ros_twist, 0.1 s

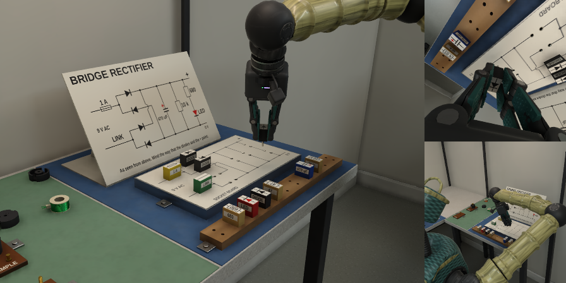R 692 -3 98, 15 -30 -94, 88 47 -1, 17. Camera 273 792 410, 53 -77 -36, -82 -58 2

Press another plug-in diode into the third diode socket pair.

twist: {linear: {x: 0.135, y: 0.201, z: -0.037}, angular: {x: 0.02, y: 0.02, z: -1.28}}
gripper: {position: 0.000}
